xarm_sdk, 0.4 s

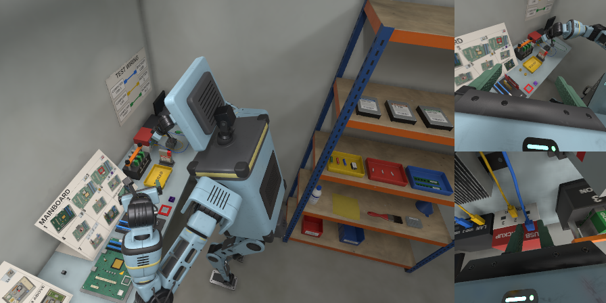R 625 -204 86, 53 6 -84, -12 99 0, 29. L 309 292 407, 56 -66 -50, -76 -65 2, 110. Base. Camera -142 709 1174, 21 -67 -72, -94 -35 5
right.set_servo_cartesian([625.0, -203.6, 86.3, -179.9, 32.5, -172.9])
right.set_gripper_position(222)
left.set_servo_cartesian([309.4, 291.5, 406.6, 177.9, -60.2, -47.6])
left.set_gripper_position(850)
base.move(0.0, 0.0, 0.0)

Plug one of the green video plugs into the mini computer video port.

right.set_servo_cartesian([614.5, -208.6, 107.5, -179.8, 32.5, -172.9])
left.set_servo_cartesian([309.6, 291.3, 406.6, 177.9, -60.2, -47.5])
base.move(0.1, 0.0, 0.0)
